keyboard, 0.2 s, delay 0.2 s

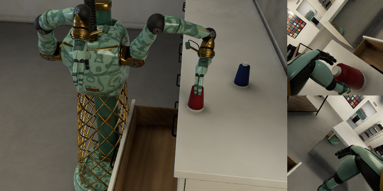R -197 554 917, 0 100 0, -13 0 -99, 81, tips 13 -10 103, 18 89 104, 3 90 105. L 217 687 1052, 0 100 0, 23 0 97, 68, tips 13 1 104, 18 -79 105, 4 -80 105. Camera 1631, 0 57 82, 100 -1 0

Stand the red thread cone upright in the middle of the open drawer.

L> f4 x14 thumb 0 -3 0 index 0 2 0 middle 0 3 0
